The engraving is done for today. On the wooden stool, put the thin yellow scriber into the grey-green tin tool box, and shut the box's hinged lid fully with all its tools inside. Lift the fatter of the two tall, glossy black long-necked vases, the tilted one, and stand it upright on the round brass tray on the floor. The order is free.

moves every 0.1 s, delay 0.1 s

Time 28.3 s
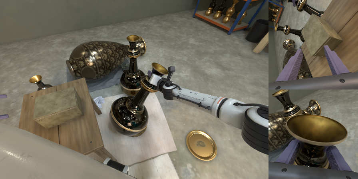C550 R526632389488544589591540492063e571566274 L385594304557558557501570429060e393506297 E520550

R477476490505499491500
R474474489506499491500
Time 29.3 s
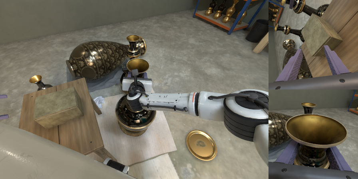C550 R501614376503530595600504496064e558558279 L385594304557558557501570428060e393506297 E520550

R484461493503499498500e496482505
R489466494503500496500e495483504
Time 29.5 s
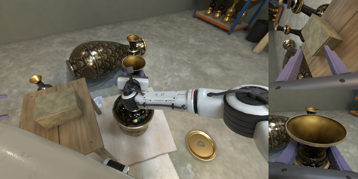C550 R496606373501528596600504497064e556555279 L385594304557558557501570428060e393506297 E520550

R493476497e495487503
hold
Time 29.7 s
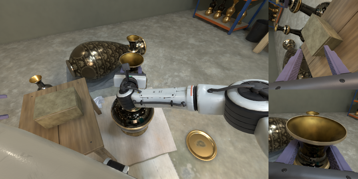C550 R494602372503527596600502497064e555552280 L385594304557558557501570428060e394506297 E520550

R500492500
hold
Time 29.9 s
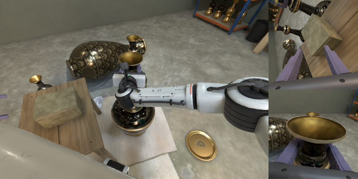C550 R493601372503526596600500497064e555551280 L385594304557558557501570428060e394506297 E520550

hold
hold
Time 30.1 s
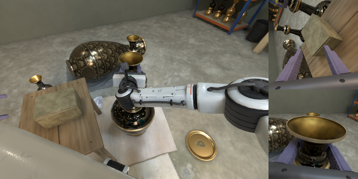C550 R493600372502526597600501497064e555551280 L385594304557558557501570428060e394506297 E520550

R508492497
R517492494
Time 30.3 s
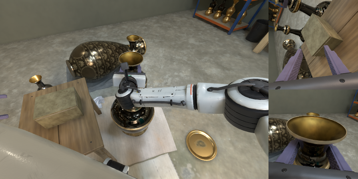C550 R494601372502526597600501497064e555551280 L385594304557558557501570428060e394506297 E520550

R524492492501500498500
R527492491
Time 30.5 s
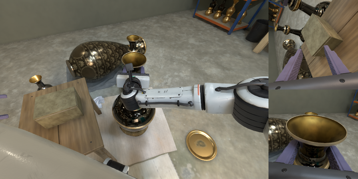C550 R498601370502526597600502498064e559551280 L385594304557558557501570428060e394506297 E520550

R528492491
R528491491
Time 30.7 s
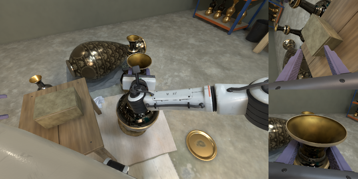C550 R505601368502526597600501497064e565550280 L385594304558558557501570428060e393506297 E520550

R531492489e527491495
R536492488501501500500e529492493
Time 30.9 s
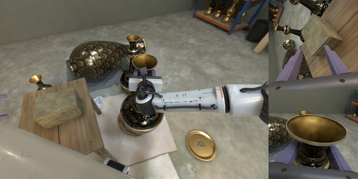C550 R511601366502526597600500498064e570549279 L385594304558558557501570428060e393506297 E520550

R542492487e533490490
R547492485502501499500e537489486
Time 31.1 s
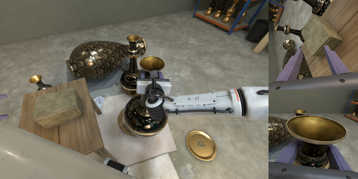C550 R517601364502526597600501497064e578548277 L385594304558558557501570428060e393506297 E520550

R551492484e537490483
R551492485501502498500e537490480
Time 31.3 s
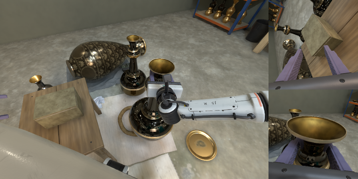C550 R530602360502525597600502498064e586546274 L385594304558558557501570428060e393507297 E520550

R551492485e537486477
R551493484501502499500e539493471
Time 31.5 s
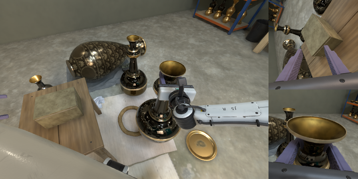C550 R541602357503524597600501497064e595544269 L385594304557558557501570428060e393506297 E520550

R551493484e541500464
R551494484501502500500e539504459
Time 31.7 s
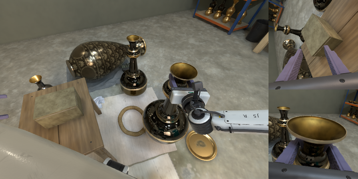C550 R552602353503524597600501497064e604543263 L385594304557558557501570428060e393506297 E520550

R550492485502502499500e534503458
R550493484
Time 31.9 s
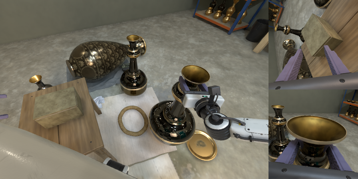C550 R564603350503524597600501496064e613545254 L385594304557558557501570428060e393506297 E520550

R549494484e525500457
R549494484502502499500e523501454
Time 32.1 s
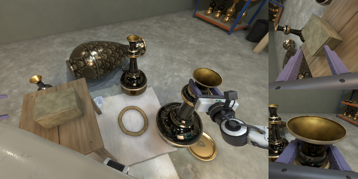C550 R575604346504523597600501496064e620545245 L385594304557558557501570428060e393506297 E520550

R549494484502503499500
R549496485
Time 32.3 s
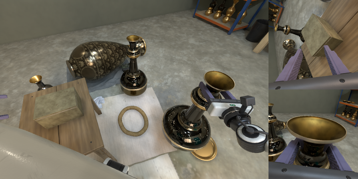C550 R586605342504522597600501495064e625547234 L385594304557558557501570429060e393507297 E520550

R547498485
R546500486501502498500
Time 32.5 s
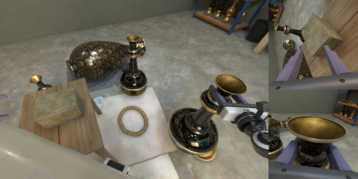C550 R594606340505522597600501495064e628547226 L384594304557558557500570429060e393507297 E520550

R541499488501503498500e504498479
R536497490e503497483
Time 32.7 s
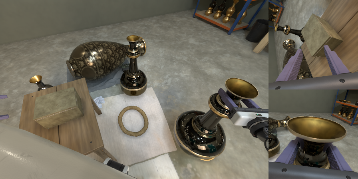C550 R606609336506522597600501494064e629547219 L384594304557558557500570429060e393506297 E520550

R528494492e502498486
R524494493e501500488
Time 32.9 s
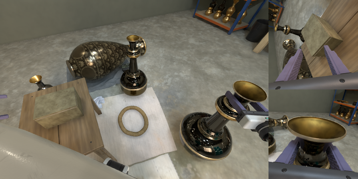C550 R614610334507522597600500493064e630546215 L384594304557558557500570428060e393506297 E520550

R521494494501502500500e501498491
R520495494e500500494
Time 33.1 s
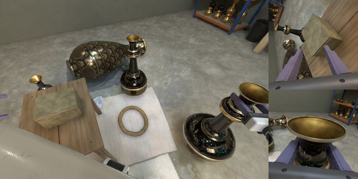C550 R618611332507521597600500493064e630547212 L384594304557558557500570428060e393506297 E520550

R519496495e500501496
R518496495e500501498
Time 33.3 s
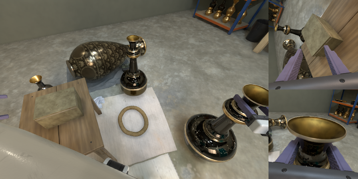C550 R621612331507521597600501493064e631547211 L384594304557558557501570428060e393506297 E520550

R511493498
R505490500
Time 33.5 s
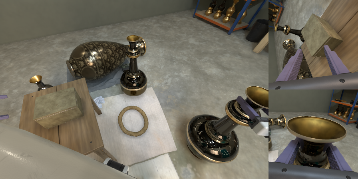C550 R626614330507521597600500492064e631547210 L384594304557558557500570428060e393507297 E520550

hold
hold
